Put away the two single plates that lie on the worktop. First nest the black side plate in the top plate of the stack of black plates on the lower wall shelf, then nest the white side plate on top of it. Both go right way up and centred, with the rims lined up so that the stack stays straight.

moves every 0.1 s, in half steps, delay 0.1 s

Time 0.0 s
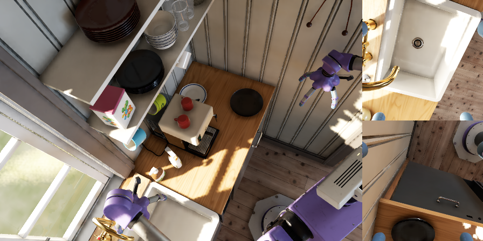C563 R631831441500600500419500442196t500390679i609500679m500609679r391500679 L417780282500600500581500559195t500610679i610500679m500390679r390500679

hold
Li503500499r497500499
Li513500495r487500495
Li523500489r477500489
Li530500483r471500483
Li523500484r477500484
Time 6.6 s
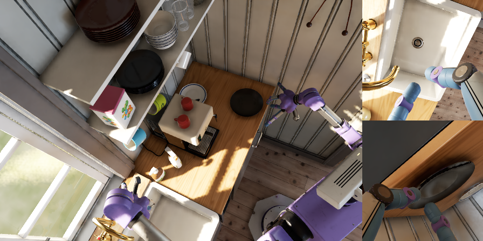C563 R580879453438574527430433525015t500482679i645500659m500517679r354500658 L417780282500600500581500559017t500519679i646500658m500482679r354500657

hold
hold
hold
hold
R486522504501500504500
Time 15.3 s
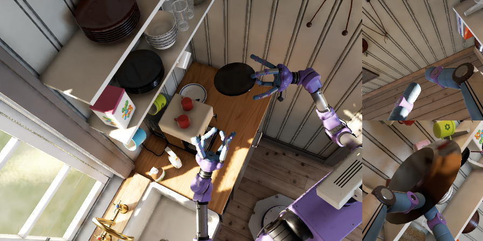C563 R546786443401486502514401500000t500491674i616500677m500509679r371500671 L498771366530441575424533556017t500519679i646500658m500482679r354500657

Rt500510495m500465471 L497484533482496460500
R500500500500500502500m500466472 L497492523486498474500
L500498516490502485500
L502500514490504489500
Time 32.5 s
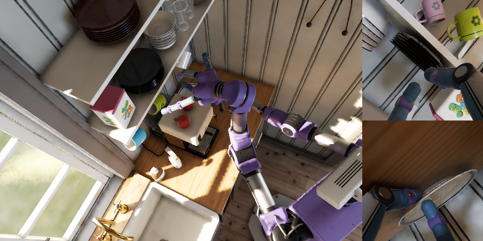C563 R475891480430566527438425524004t500485677i642500661m500509679r354500657 L467717398423538551532592479014t500517679i644500659m500483678r354500657

Rt500509495i500500499m500485489r505500504
Rt500516490i497500502m500476481r507500506
Rt500520487i494500505m500474479r507500506
Ri494500504m500475481r508500506
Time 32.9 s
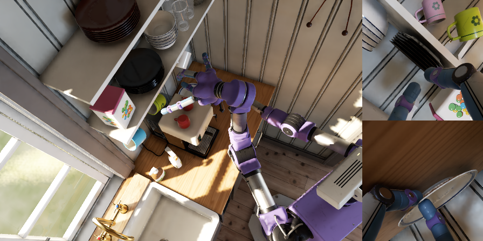C563 R475891480430566527438425524000t500487676i637500666m500504676r359500661 L467717398423538551532592479014t500517679i644500659m500483678r354500657

Rt500518488i496500503r508500506
Ri496500502m500476482r508500506
Ri494500504r508500505
Ri496500503r508500505
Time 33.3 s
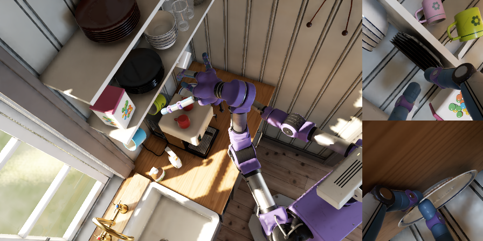C563 R475891480430566527438425524000t500488676i631500670m500504675r367500668 L467717398423538551532592479014t500517679i644500659m500483678r354500657

R500498500503500504500t500518488i494500504r508500505
R500492500503500508500i497500502r508500505
R500486500504500512500i501500499r507500504
R502474500507500519500i501500499r504500502
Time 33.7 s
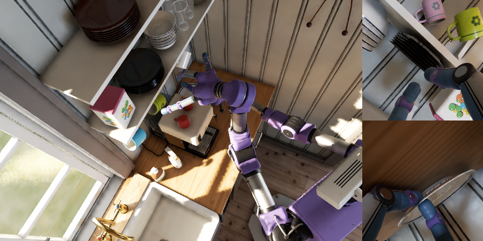C563 R475890480427562528442422522000t500488676i626500673m500504676r378500675 L467717398423538551532592479014t500517679i644500659m500483678r354500657

R506468499510500525500
R510464497512500529500i497500501r502500500
R510462497513500530500i496500502r502500501
R512464496511500531500
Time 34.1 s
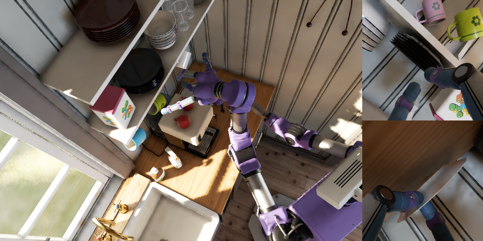C563 R476883480418548532455412517000t500489676i625500673m500505676r381500676 L467717398423538551532592479014t500517679i644500659m500483678r354500657

R514462496511500531500i495500503m500474480r503500501
R515462494511500531500
R521450495511500531500t500516490m501471478
R534428497510498527500
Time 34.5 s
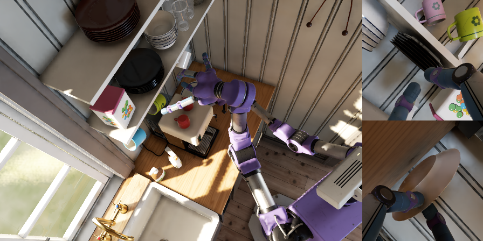C563 R479873479410525535477403509000t500490675i620500676m500507678r384500677 L467717398423538551532592479014t500517679i644500659m500483678r354500657

R544410500509494521500
R549404503506492515500
R551404505504492512500
R553404502503492508500
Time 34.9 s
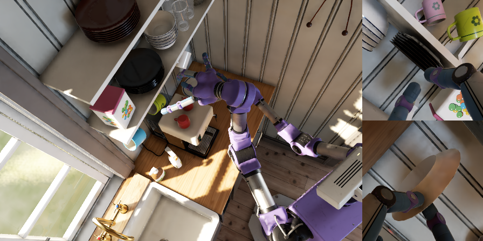C563 R488856479407514533486401505000t500490675i619500676m500507678r384500677 L467717398423538551532592479014t500517679i644500659m500483678r354500657

R554402498503490506500
R554402496501490504500t500515490i500500499m501470477
R553404490501488504500
R554404484501488504500
